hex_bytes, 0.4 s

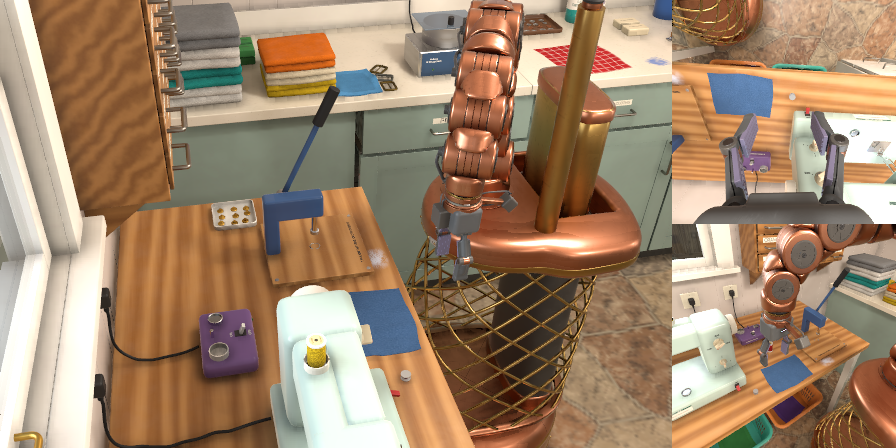R 214 841 1044, -4 100 -1, 30 0 -95, 65. Camera 1098, 0 59 81, 100 0 0

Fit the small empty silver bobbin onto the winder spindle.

61F891BDF7D074767D942
